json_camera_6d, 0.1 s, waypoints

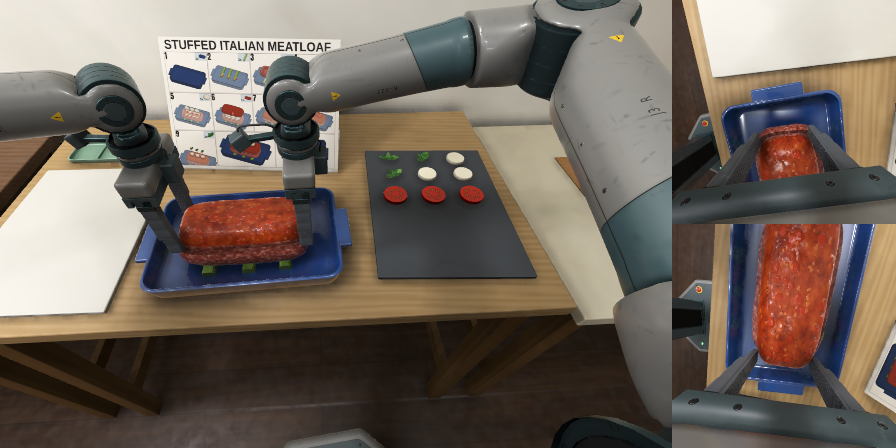R -59 -11 626, 0 65 76, -8 -76 65, 94. L -296 4 613, -1 65 76, -8 -76 65, 88. Base. Head -9 49. Camera 546, 0 -65 -76
{"right": {"position": [-0.059, -0.011, 0.626], "rotation": [-0.997, 0.062, -0.049, -0.079, -0.759, 0.646], "gripper": 0.094}, "left": {"position": [-0.296, 0.004, 0.613], "rotation": [-0.997, 0.054, -0.054, -0.077, -0.757, 0.649], "gripper": 0.088}, "base": [0.000, 0.000, 0.000], "head": [-0.151, 0.863]}

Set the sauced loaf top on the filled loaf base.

{"right": {"position": [-0.061, -0.010, 0.627], "rotation": [-0.996, 0.064, -0.054, -0.084, -0.761, 0.643], "gripper": 0.128}, "left": {"position": [-0.294, 0.004, 0.614], "rotation": [-0.997, 0.062, -0.054, -0.082, -0.760, 0.645], "gripper": 0.128}, "base": [0.000, -0.001, 0.000], "head": [-0.147, 0.863]}
